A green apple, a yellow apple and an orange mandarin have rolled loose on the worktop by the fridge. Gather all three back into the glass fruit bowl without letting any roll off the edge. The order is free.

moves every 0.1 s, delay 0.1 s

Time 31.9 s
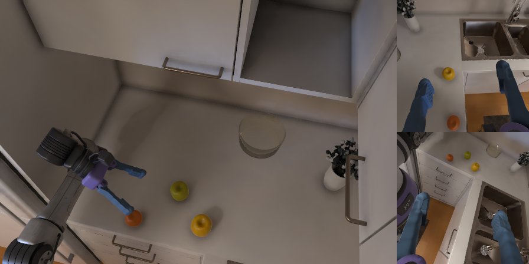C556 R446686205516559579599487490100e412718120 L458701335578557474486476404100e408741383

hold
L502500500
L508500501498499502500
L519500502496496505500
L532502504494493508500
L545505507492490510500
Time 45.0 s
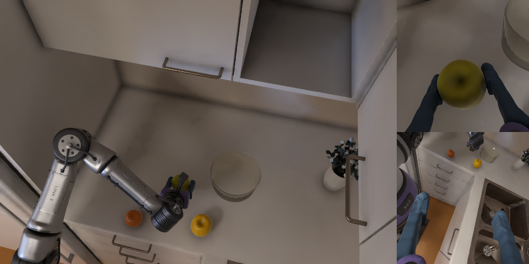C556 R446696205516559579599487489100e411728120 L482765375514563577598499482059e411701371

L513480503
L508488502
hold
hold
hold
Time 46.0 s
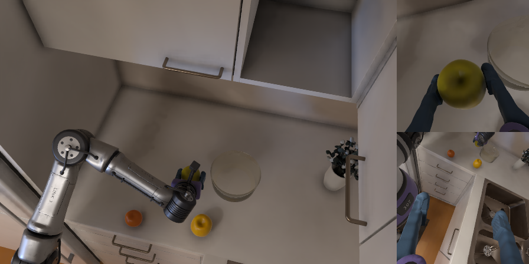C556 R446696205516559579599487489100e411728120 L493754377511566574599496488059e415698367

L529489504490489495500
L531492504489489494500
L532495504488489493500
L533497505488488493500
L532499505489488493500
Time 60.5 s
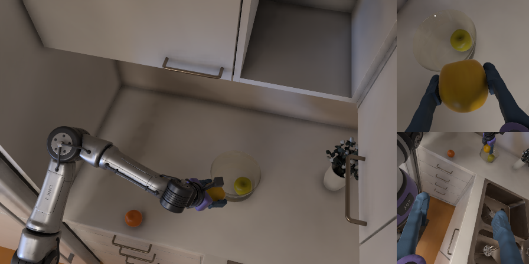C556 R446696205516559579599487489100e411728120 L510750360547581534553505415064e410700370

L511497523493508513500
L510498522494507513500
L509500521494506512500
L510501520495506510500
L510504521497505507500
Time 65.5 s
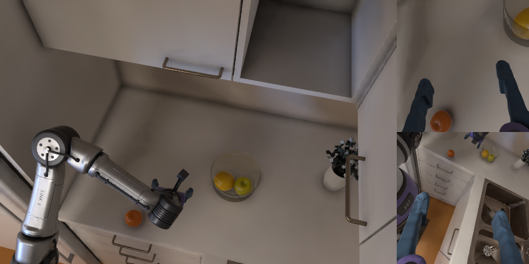C556 R446696205516559579599487489100e411728120 L472754363497574567598514488100e406686360

L477505490507483497500
L477505490507483497500e509502499
L477505490506482497500e509504501
L477506490506482497500e509499495
L474506489507483498500
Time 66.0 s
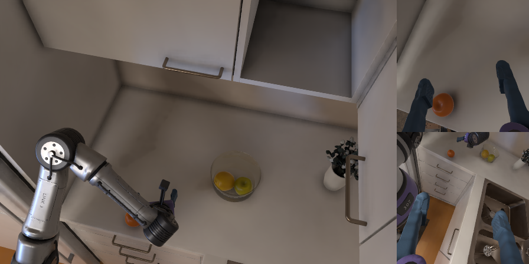C556 R446696205516559579599487489100e411728120 L459757358479566572597507522100e411685357

L471507487507483498500
L467509485506485498500
L467509485504489498500
L474507488502494499500
L483504492500497500500
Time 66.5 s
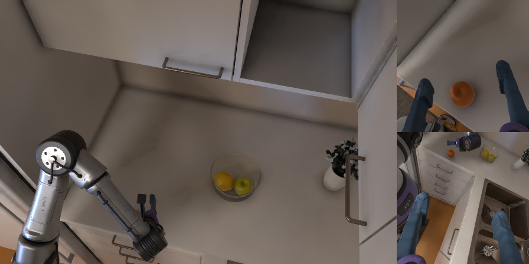C556 R446696205516559579599487490100e411728120 L443761351465560572590500544100e412683354

L492502496
hold
hold
hold
L500508500500500500485
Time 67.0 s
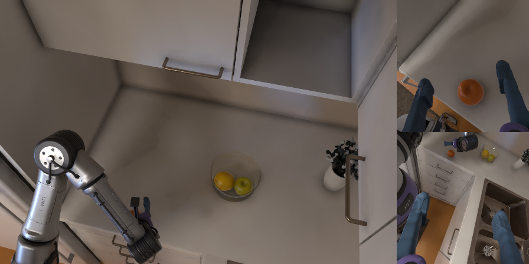C556 R446696205516559579599487490100e411728120 L441762350464560571589500545100e411683354

L500517501
L499525502
L499529501
L499527501
L500522501
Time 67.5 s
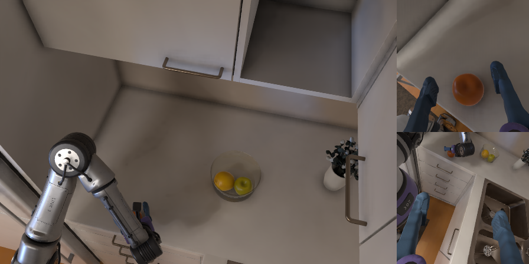C556 R446696205516559579599487489100e411728120 L440774350464560572589500545085e420688355

L500516501
L500511500
L500506500
L500502500
hold
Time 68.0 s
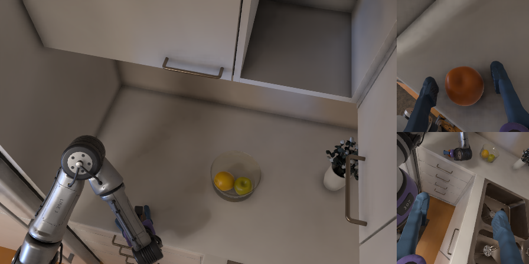C556 R446696205516559579599487489100e411728120 L440780351464560571589500545085e423690355

L500500500500500500460
hold
hold
hold
hold
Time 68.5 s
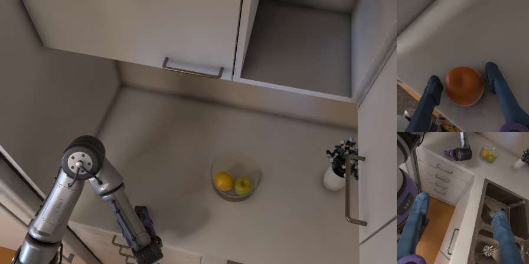C556 R446696205516559579599487489100e411728120 L440780351464560571589500545052e423690355

hold
L500499500
L500492500
L500485500
L501479500e485488497
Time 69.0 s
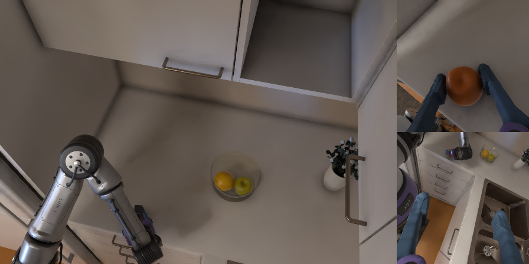C556 R446696205516559579599487489100e411728120 L440777351464560571589500545049e421689355

L503475501
L506473502
L508475504
L511478505
L512481505
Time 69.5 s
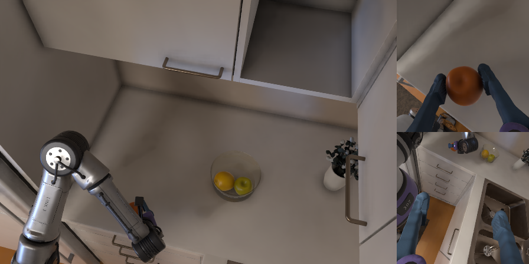C556 R446696205516559579599487489100e411728120 L444763352464560571589500545049e413684354

L508488503
hold
hold
hold
L506499503
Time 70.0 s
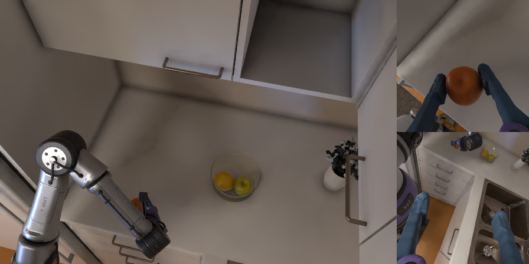C556 R446696205516559579599487489100e411728120 L446760353464560571589500545049e412683354

L514496508500501500500
L526494514498503499500
L537491518497506499500
L543490521495510499500
L545491523493514499500
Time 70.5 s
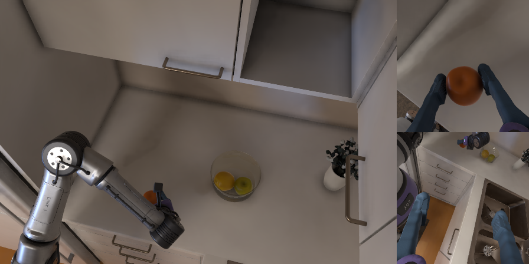C556 R446696205516559579599487489100e411728120 L462757360470564571593502537049e415686355

L545491523492517499500
L544492521492518499500e501507507
L543494520492517499500e503508507
L543494521492517499500e504510508
L544496521491518499500e506512508
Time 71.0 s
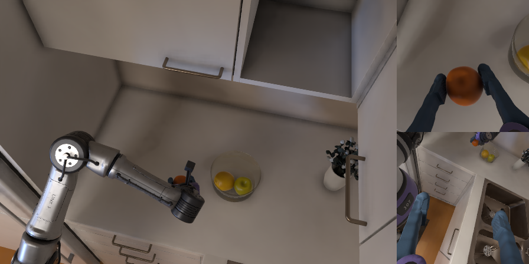C556 R446696205516559579599487489100e411728120 L486753371491575565600506507049e417691360

L544497521491518498500
L544498520492517498500
L544498521492517498500
L545498521492516499500
L545500522493515499500
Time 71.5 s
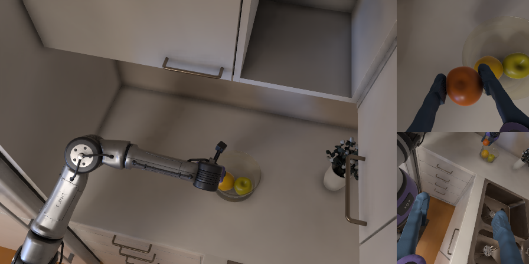C556 R446696205516559579599487489100e411728120 L510752382510585552597504476049e425699361

L543502520495511498500
L537505519497507498500
L530511515
L523519512
L515527508
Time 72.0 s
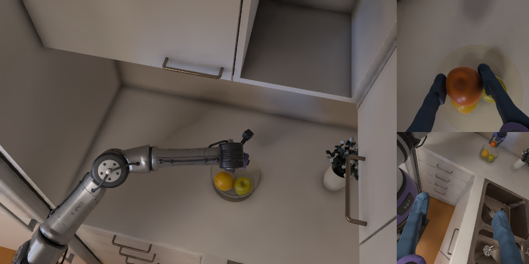C556 R446696205516559579599487489100e411728120 L529757391516588546594501465049e440708355

L508533506
L504535504
L502533502
L500527501
L500521500
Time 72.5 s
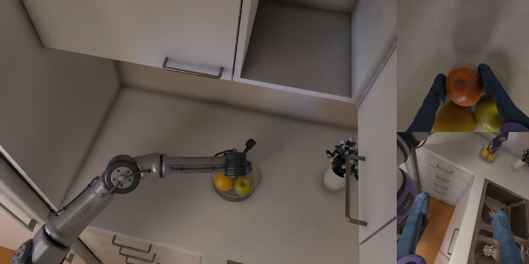C556 R446696205516559579599487489100e411728120 L531774393517587546594501465049e443715356

L500514500
L500508500
L499503500
hold
L500500500
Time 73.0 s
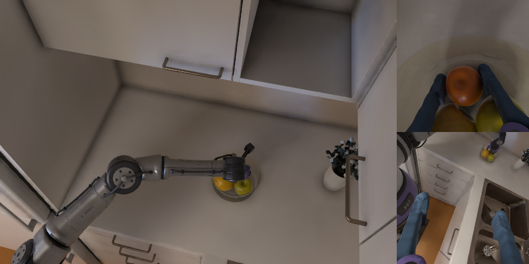C556 R446696205516559579599487489100e411728120 L531779393517587546594500465049e444716356

hold
L501500499500500500518
hold
hold
hold
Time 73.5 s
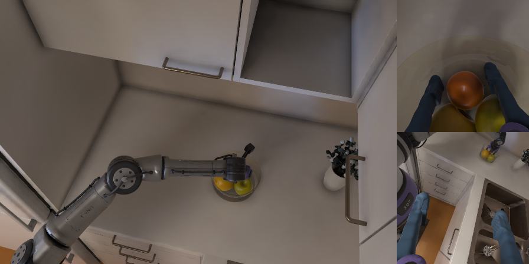C556 R446696205516559579599487489100e411728120 L531779393517587546594500465067e444716356

L499499501
L499493501
L500485500
L501472499
L500461499500500500488
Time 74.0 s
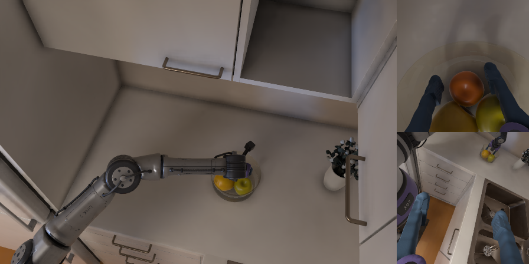C556 R446696205516559579599487489100e411728120 L531772393517587546594500465067e443714356

L499457499
L498459497
L495467490501500500500e493482495
L491475483502501500500e486479499
L487484474505502498500
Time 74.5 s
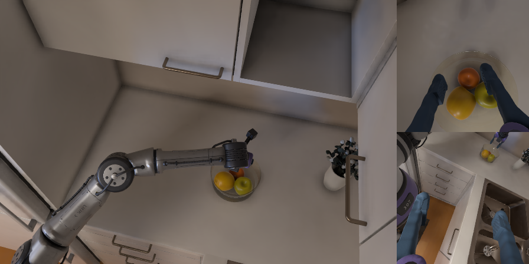C556 R446696205516559579599487490100e411728120 L529752389518587547593500464055e439705354

L482492467508503496500
L479497460510505495500
L477499455512506495500
L477502454513506495500
L478505458512505495500e488487497
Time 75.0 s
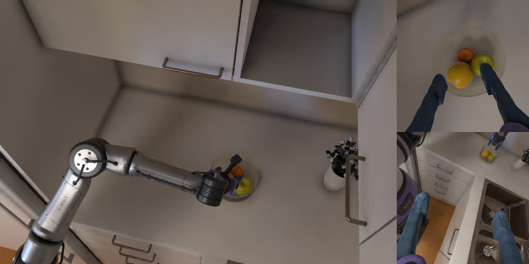C556 R446696205516559579599487490100e411728120 L517750367531573560589499455055e425693357

L483512467510504495500e496498501
L490520477509504496500e503502500
L496529489507504497500
L500534498506503497500
L503537505504502498500
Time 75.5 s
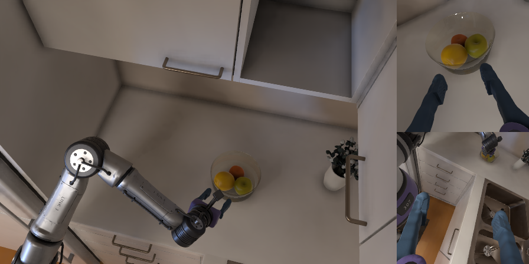C556 R446696205516559579599487489100e411728120 L511762357542559569586499448055e426694357

L506536510503501499500
L508524514
L509511516
L509503516
L509501516
